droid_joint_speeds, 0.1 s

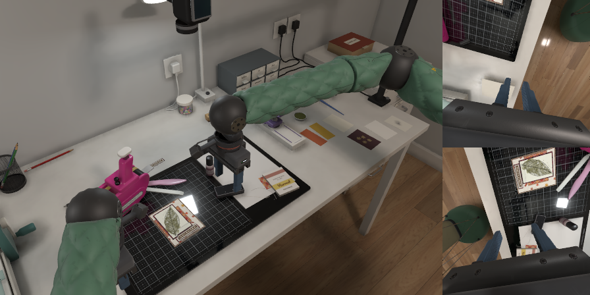R joints 100 7 -91 90 100 -90 -10, 717 220 180, 0 0 -100, 100 5 0, 62. L joints 121 81 -113 111 96 -95 -58, 640 564 176, 0 0 -100, -100 -5 0, 24. Torso joints 493. Camera 229 610 846, 60 -45 -66, -61 -79 -1

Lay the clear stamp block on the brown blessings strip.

done
